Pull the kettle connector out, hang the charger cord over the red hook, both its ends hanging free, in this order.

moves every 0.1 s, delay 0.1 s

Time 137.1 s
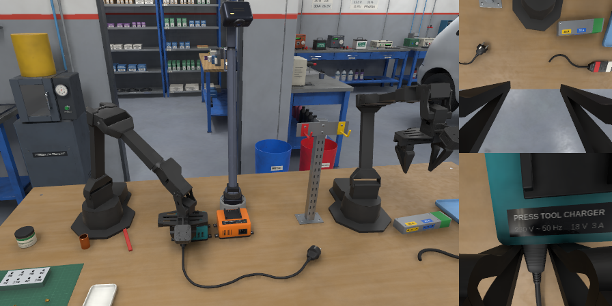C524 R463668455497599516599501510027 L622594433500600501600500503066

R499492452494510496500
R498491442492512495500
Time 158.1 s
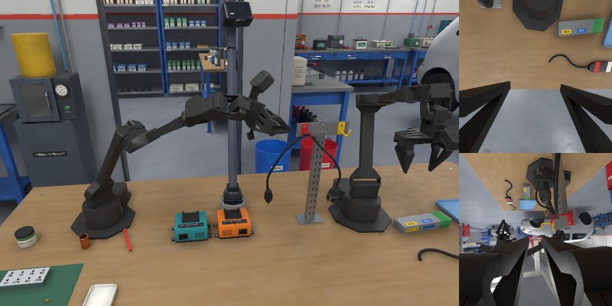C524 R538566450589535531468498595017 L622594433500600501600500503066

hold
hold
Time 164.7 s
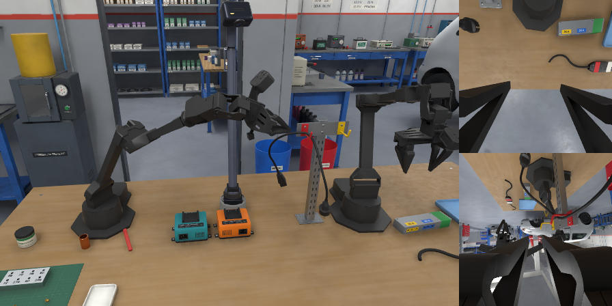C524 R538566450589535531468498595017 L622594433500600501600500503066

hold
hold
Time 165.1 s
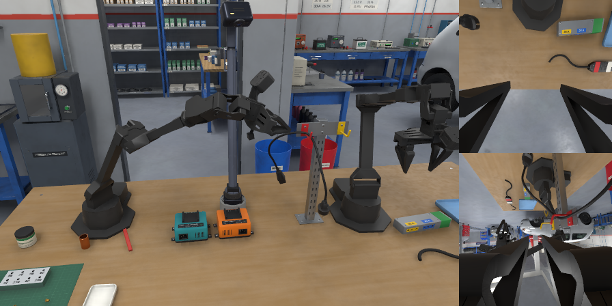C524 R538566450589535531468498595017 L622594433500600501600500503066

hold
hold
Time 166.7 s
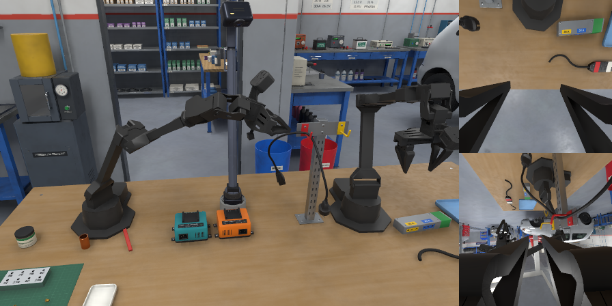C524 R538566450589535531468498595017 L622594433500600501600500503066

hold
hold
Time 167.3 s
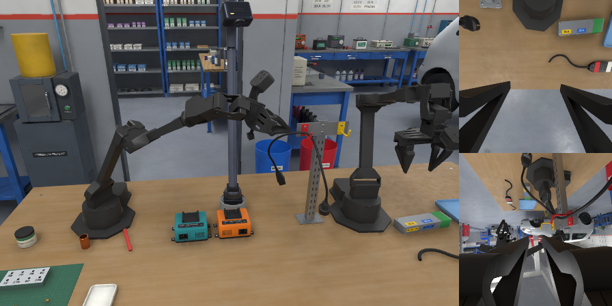C524 R538566450589535531468498595017 L622594433500600501600500503066

done
